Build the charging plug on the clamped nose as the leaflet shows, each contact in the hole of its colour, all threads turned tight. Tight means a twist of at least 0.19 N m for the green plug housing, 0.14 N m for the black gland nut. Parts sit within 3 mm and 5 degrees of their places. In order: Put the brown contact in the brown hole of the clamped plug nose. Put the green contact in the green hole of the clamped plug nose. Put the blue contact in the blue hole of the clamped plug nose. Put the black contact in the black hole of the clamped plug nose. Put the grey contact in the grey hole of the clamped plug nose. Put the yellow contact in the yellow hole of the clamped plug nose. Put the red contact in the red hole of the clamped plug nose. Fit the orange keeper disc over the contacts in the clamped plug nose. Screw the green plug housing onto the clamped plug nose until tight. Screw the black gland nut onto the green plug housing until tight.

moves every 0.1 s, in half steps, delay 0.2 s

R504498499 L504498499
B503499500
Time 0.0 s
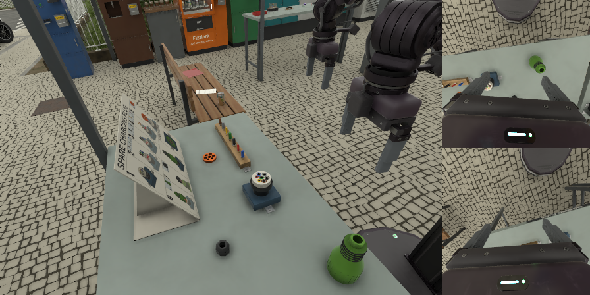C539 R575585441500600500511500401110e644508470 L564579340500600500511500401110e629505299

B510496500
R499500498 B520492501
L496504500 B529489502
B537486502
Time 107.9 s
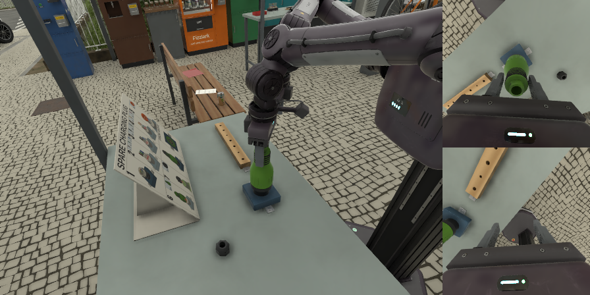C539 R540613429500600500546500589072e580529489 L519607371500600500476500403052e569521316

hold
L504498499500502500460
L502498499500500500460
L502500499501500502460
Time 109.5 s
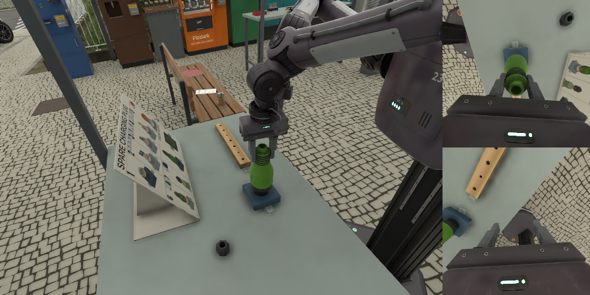C539 R540613429500600500546500589072e580529489 L519607371500600500400500501042e575513320

L504500499498600501500
L504500499498600501500e506496515
L504500499500600500500e497504503
L504500499500600500500e494504502
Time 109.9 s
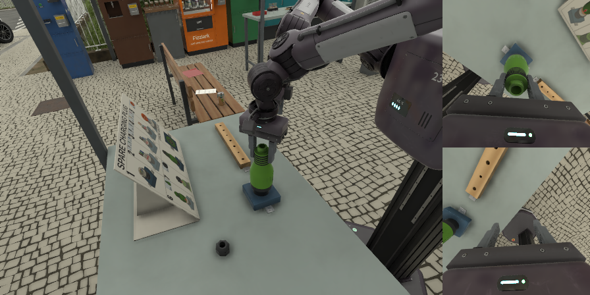C539 R540613429500600500546500589072e580530489 L519607371500600500428500570042e579509324

L504500499500600500500e495504504
L504500499500600500500e494506502
L504500499500600500500e495506504
L504500499500600500500e496504506
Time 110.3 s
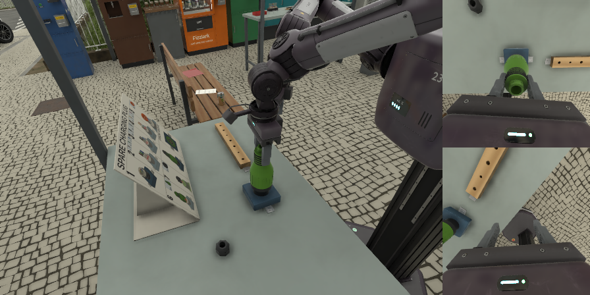C539 R540613429500600500546500589072e580529489 L519607371499600500496500600042e579509324

L504500499500600500500e496504506
L504500499500600500500e496504506
L504500499500600500500e495506504
L504500499500600500500e496506506
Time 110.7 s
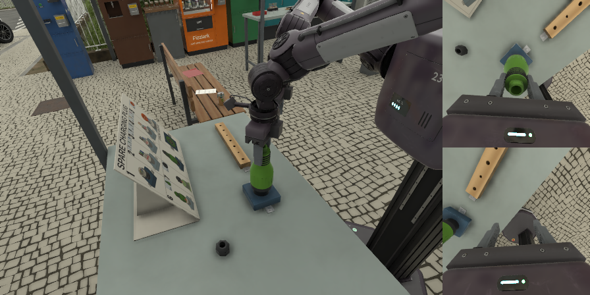C539 R540612428500600500546500589072e580529489 L519607371500600500566500575042e579509324

L504500499500582500500e493506505
L504500499500552500500
L504500499500534500500
L504500499500528500500
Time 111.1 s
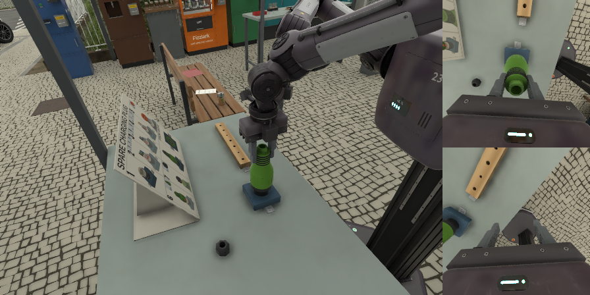C539 R540612429500600500546500589072e580529489 L519607371500600500597500526042e579509324

L504500499500524500500
L504500499500518500500e495506504
L504500499500514500500
L504500499500512500500
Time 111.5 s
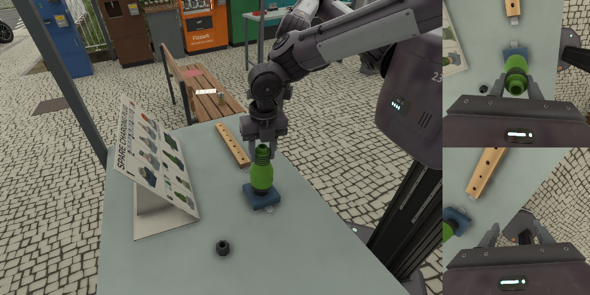C539 R540613429500600500546500589072e580530489 L519607371500600500600500510042e579508324

L504500499500510500500e492508501
L504500499500512500500e491510499
L504500499500512500500
L504498499500496500500
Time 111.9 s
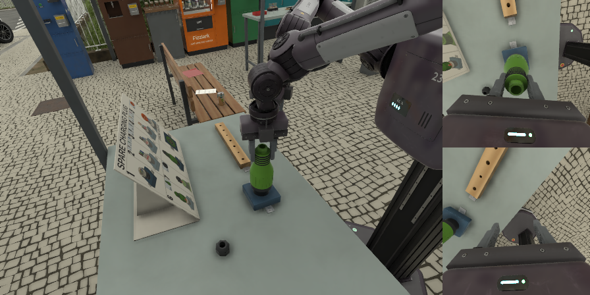C539 R540613428500600500546500589072e580530489 L519607371500600500600500503042e579509324

hold
hold
hold
hold
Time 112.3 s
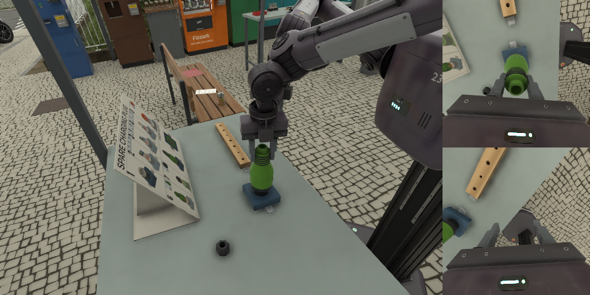C539 R540613429500600500546500589072e580530489 L519607371500600500600500504042e579509324

L504498499500498500516
hold
hold
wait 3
L501486497
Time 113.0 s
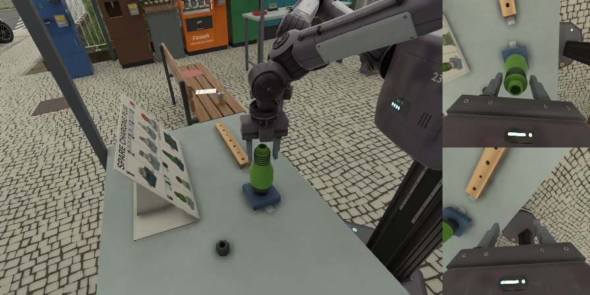C539 R540612429500600500546500589072e580530489 L519607371500600500600500505058e579509324

L501456497
L496438491
L487444473
L473476453
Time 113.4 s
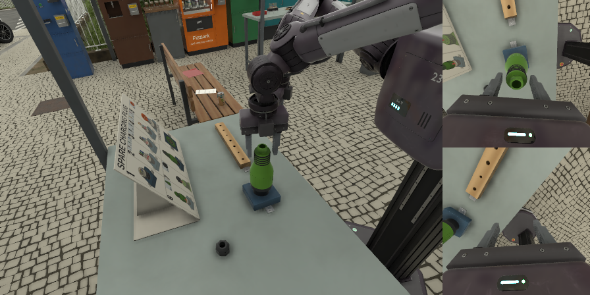C539 R540613429500600500546500589072e580530489 L519599370500600500600500505058e582506324

L460524436e470528478
L454554432500486500500e447554463
L458556437500458500500e444566458
L465546445500432500500e453564463
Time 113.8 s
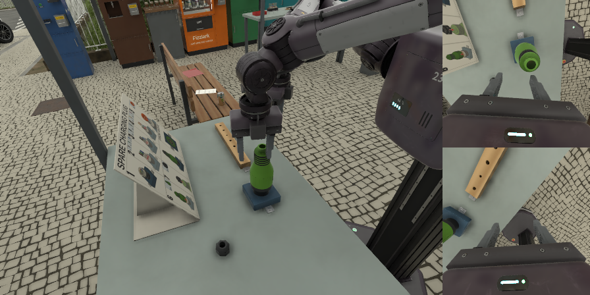C539 R540612429500600500546500589072e580529489 L510602358500600500600500509058e577511318

L471540449500418500500
L473538453498412501500
L473540453499410503500
L471542454501410502500
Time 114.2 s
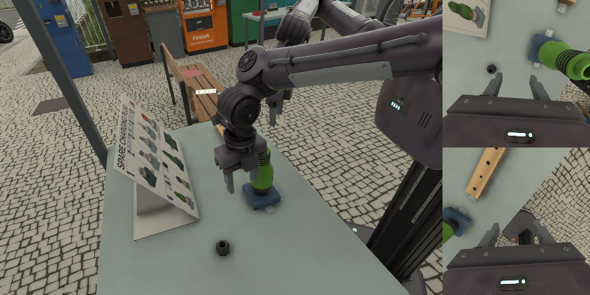C539 R540612428500600500546500589072e580529489 L502612347500600500578500563058e569523311

L470540452500410500500
L470540452500410500500
L471540454500412500500
L474544456500412500500
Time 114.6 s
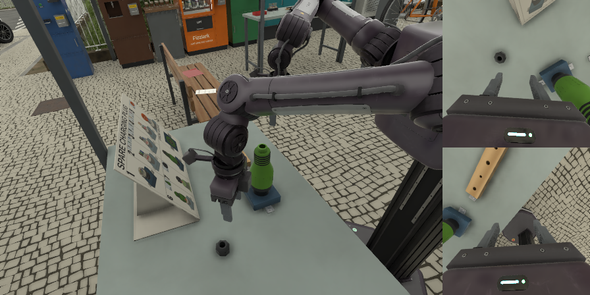C539 R539613428500600500546500589072e580529489 L495621337500600500520500598058e564534308

L479550463501410502500
L484554472499414503500
L493552481498422501500
L499542492500442500500
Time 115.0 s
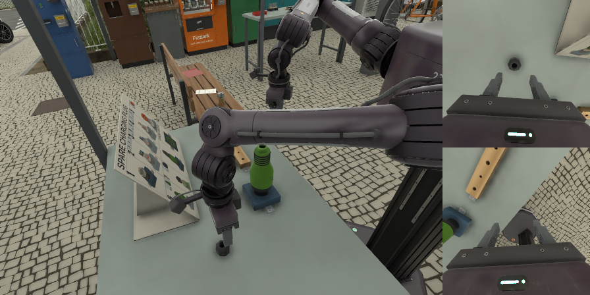C539 R540613428500600500546500589072e580529489 L490632329500600500454500589058e561546307

L501520497500472500500
hold
hold
hold
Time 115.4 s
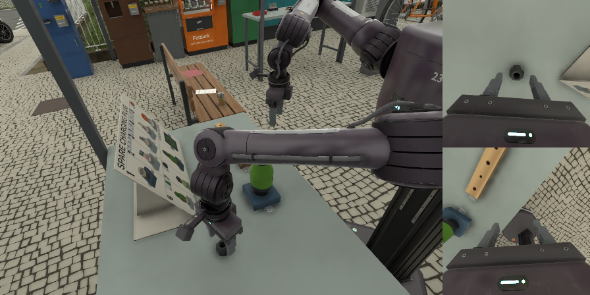C539 R540613429500600500546500589072e580529489 L489638328500600500432500574058e560551309

hold
L506518498
L506534498
L504538499
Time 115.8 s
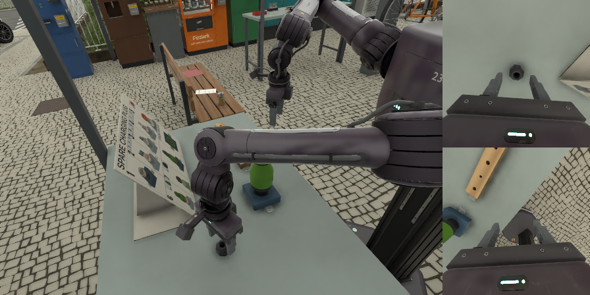C539 R540612429500600500546500589072e580529489 L489639328500600500433500574058e559552308

L502530499501500502500
L504516500
L506504498
hold
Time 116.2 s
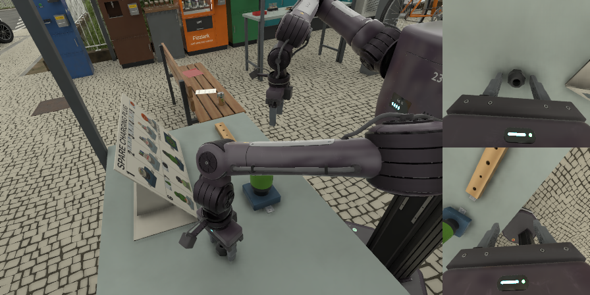C539 R539613429500600500546500589072e580529489 L489646328500600500432500574058e559556309

hold
L504498499500500500460
L504498499500500500460
L504498499500500500460
